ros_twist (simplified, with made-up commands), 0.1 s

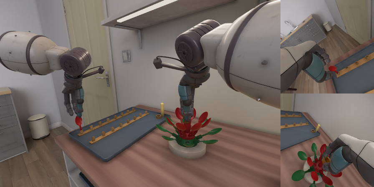R 784 52 134, 1 0 -100, 90 43 1, 17, tips 22 38 153, 34 77 155, 9 75 154. L 566 480 121, -3 1 -100, 5 -100 -1, 32, tips 21 -32 153, 34 -85 154, 9 -84 155. Base. Camera 348 -147 323, 70 68 -23, 68 -73 -7

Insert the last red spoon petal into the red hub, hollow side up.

right_twist: {linear: {x: 0.000, y: 0.000, z: 0.000}, angular: {x: 0.00, y: 0.00, z: 0.00}}
right_gripper: {position: 0.002}
right_thumb: {thumb_x: 0.000, thumb_y: 0.000, thumb_z: 0.000}
right_index: {index_x: 0.000, index_y: 0.000, index_z: 0.000}
right_middle: {middle_x: 0.000, middle_y: 0.000, middle_z: 0.000}
left_twist: {linear: {x: 0.013, y: 0.015, z: -0.059}, angular: {x: -0.09, y: 0.02, z: 0.01}}
left_gripper: {position: 0.025}
left_thumb: {thumb_x: 0.001, thumb_y: -0.014, thumb_z: 0.000}
left_index: {index_x: 0.000, index_y: 0.027, index_z: 0.000}
left_middle: {middle_x: 0.000, middle_y: 0.023, middle_z: 0.000}
cmd_vel: {linear: {x: 0.000, y: 0.000}, angular: {z: 0.00}}
